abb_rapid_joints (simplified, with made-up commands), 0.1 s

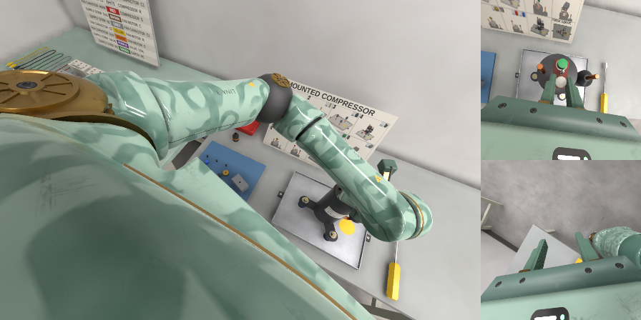R joints 42 80 -51 107 111 -125 8, 327 -515 320, -19 -31 -93, -87 50 1, 55. L joints 71 -1 -102 94 75 -113 -33, 417 -55 261, 53 9 -84, 17 -99 0, 19. Torso joints 486. Base. Head 44 59. Camera 75 47 748, 37 36 -86, 69 -72 0
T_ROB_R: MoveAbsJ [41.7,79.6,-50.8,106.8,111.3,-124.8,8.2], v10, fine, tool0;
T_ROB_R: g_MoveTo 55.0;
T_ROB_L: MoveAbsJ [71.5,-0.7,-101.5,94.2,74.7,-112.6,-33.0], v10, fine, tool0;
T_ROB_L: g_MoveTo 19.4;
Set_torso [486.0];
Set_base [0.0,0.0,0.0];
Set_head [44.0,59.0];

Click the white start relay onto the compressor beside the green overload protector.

T_ROB_R: MoveAbsJ [41.8,79.4,-50.8,106.6,111.3,-125.0,8.2], v10, fine, tool0;
T_ROB_L: MoveAbsJ [70.8,-0.6,-101.9,93.4,73.7,-111.3,-33.9], v40, fine, tool0;
T_ROB_L: g_MoveTo 0.4;
Set_head [43.9,59.0];
